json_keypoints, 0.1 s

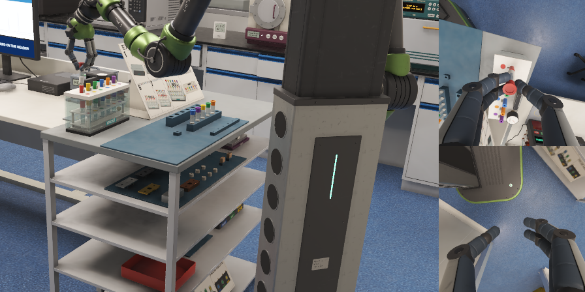R 151 -223 713, 0 0 -100, 100 0 0, 39, tips 0 -29 145, 12 28 147, -12 28 147. L 559 522 1088, 0 0 -100, 59 81 0, 6, tips 0 12 145, 12 -11 146, -12 -11 147. Base. Camera -1176 649 1435, 89 -32 -33, -31 -95 7
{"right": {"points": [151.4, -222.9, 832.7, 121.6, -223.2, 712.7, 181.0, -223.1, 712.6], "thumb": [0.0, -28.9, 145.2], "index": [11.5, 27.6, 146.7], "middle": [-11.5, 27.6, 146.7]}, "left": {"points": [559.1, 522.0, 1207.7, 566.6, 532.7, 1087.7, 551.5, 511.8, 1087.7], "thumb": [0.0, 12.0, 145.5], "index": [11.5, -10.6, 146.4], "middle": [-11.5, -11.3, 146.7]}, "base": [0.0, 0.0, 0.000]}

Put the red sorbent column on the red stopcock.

{"right": {"points": [151.5, -222.4, 832.9, 121.6, -222.8, 712.9, 181.2, -222.7, 712.9], "thumb": [0.0, -28.7, 145.5]}, "left": {"points": [558.8, 522.0, 1211.5, 564.3, 530.1, 1091.5, 552.5, 513.9, 1091.5], "thumb": [0.0, 7.8, 144.0], "index": [11.5, -6.9, 145.2], "middle": [-11.5, -8.9, 145.7]}, "base": [-0.1, 0.0, 0.000]}
